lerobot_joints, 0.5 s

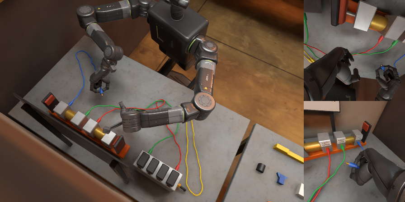R joints 101 27 -85 110 -128 88 -60, 548 -25 942, 20 37 -91, 87 -49 -1, 2, tips 18 34 106, 18 58 108, 6 44 63, -10 42 56, -22 42 51. L joints 108 37 -88 67 -52 98 -74, 537 140 1001, -36 -86 -35, -3 -36 93, 14, tips 17 -26 107, 18 -68 108, 6 -43 74, -10 -41 66, -21 -39 60. Torso joints 197. Base. Camera 748 528 1943, -32 -30 -90, -72 69 2
{"right_j1.pos": 101.4, "right_j2.pos": 27.2, "right_j3.pos": -85.4, "right_j4.pos": 109.7, "right_j5.pos": -128.3, "right_j6.pos": 88.3, "right_j7.pos": -60.4, "right_grip.pos": 2, "right_thumb_x.pos": 17.6, "right_thumb_y.pos": 33.9, "right_thumb_z.pos": 106.1, "right_index_x.pos": 18.4, "right_index_y.pos": 57.6, "right_index_z.pos": 107.8, "right_middle_x.pos": 6.5, "right_middle_y.pos": 44.5, "right_middle_z.pos": 63.1, "right_ring_x.pos": -9.7, "right_ring_y.pos": 42.1, "right_ring_z.pos": 55.9, "right_little_x.pos": -22.0, "right_little_y.pos": 41.6, "right_little_z.pos": 51.4, "left_j1.pos": 108.0, "left_j2.pos": 37.4, "left_j3.pos": -88.5, "left_j4.pos": 66.9, "left_j5.pos": -52.5, "left_j6.pos": 98.1, "left_j7.pos": -73.6, "left_grip.pos": 15, "left_thumb_x.pos": 17.2, "left_thumb_y.pos": -26.3, "left_thumb_z.pos": 106.6, "left_index_x.pos": 17.6, "left_index_y.pos": -67.8, "left_index_z.pos": 107.5, "left_middle_x.pos": 6.1, "left_middle_y.pos": -43.1, "left_middle_z.pos": 73.7, "left_ring_x.pos": -9.6, "left_ring_y.pos": -40.5, "left_ring_z.pos": 65.6, "left_little_x.pos": -21.1, "left_little_y.pos": -38.7, "left_little_z.pos": 59.7, "t1.pos": 196.8, "forward.pos": 0.0, "left.pos": 0.0, "turn_left.pos": 0.0}

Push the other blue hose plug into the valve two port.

{"right_j1.pos": 101.5, "right_j2.pos": 26.8, "right_j3.pos": -85.5, "right_j4.pos": 109.5, "right_j5.pos": -128.3, "right_j6.pos": 88.5, "right_j7.pos": -60.3, "right_grip.pos": 0, "right_thumb_x.pos": 18.5, "right_thumb_y.pos": 44.3, "right_thumb_z.pos": 100.7, "right_index_x.pos": 20.5, "right_index_y.pos": 47.1, "right_index_z.pos": 102.2, "right_middle_x.pos": 6.5, "right_middle_y.pos": 44.5, "right_middle_z.pos": 63.0, "right_ring_x.pos": -9.8, "right_ring_y.pos": 42.3, "right_ring_z.pos": 55.7, "right_little_x.pos": -21.3, "right_little_y.pos": 40.8, "right_little_z.pos": 51.7, "left_j1.pos": 107.9, "left_j2.pos": 37.7, "left_j3.pos": -88.4, "left_j4.pos": 67.0, "left_j5.pos": -52.5, "left_j6.pos": 98.1, "left_j7.pos": -73.8, "left_grip.pos": 15, "left_thumb_x.pos": 17.2, "left_thumb_y.pos": -26.1, "left_thumb_z.pos": 106.6, "left_index_x.pos": 17.6, "left_index_y.pos": -67.8, "left_index_z.pos": 107.5, "left_middle_x.pos": 6.1, "left_middle_y.pos": -43.6, "left_middle_z.pos": 73.1, "left_ring_x.pos": -9.6, "left_ring_y.pos": -40.6, "left_ring_z.pos": 65.6, "left_little_x.pos": -20.9, "left_little_y.pos": -38.7, "left_little_z.pos": 59.8, "t1.pos": 196.8, "forward.pos": 0.0, "left.pos": 15.4, "turn_left.pos": 2.2}
